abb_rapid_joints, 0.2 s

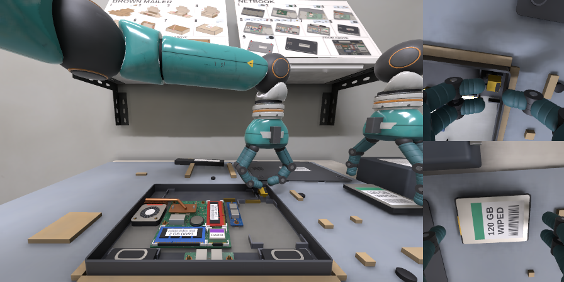R joints 105 93 -86 109 99 -76 -142, 472 -362 854, 0 0 -100, -100 0 0, 114, tips 0 -66 145, 12 65 147, -12 65 147. L joints 115 18 -77 73 -91 87 -5, 485 -116 836, 0 0 -100, 9 -100 0, 17, tips 0 18 129, 12 -17 131, -12 -16 130. Torso joints 392. Base. Head 0 8. Camera 189 0 978, 99 0 -14, 0 -100 0
T_ROB_R: MoveAbsJ [104.7,93.2,-85.6,108.9,98.5,-76.1,-141.6], vmax, fine, tool0;
T_ROB_R: g_MoveTo 114.0;
T_ROB_R: Set_thumb [0.0,-66.3,145.3];
T_ROB_R: Set_index [11.5,64.6,146.6];
T_ROB_R: Set_middle [-11.5,64.9,146.6];
T_ROB_L: MoveAbsJ [114.7,18.2,-77.1,73.3,-90.6,87.2,-5.5], vmax, fine, tool0;
T_ROB_L: g_MoveTo 17.1;
T_ROB_L: Set_thumb [0.0,17.9,129.3];
T_ROB_L: Set_index [11.5,-16.6,130.8];
T_ROB_L: Set_middle [-11.5,-16.2,130.2];
Set_torso [392.3];
Set_base [0.0,0.0,0.0];
Set_head [-0.1,7.9];

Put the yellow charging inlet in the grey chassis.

T_ROB_R: g_MoveTo 113.7;
T_ROB_R: Set_thumb [0.0,-66.2,145.3];
T_ROB_R: Set_index [11.5,64.7,146.6];
T_ROB_R: Set_middle [-11.5,65.0,146.7];
T_ROB_L: MoveAbsJ [115.4,18.5,-76.6,73.5,-90.0,87.9,-5.4], vmax, fine, tool0;
T_ROB_L: g_MoveTo 17.3;
T_ROB_L: Set_thumb [0.0,18.2,128.6];
T_ROB_L: Set_index [11.5,-17.1,130.6];
T_ROB_L: Set_middle [-11.5,-15.7,130.2];
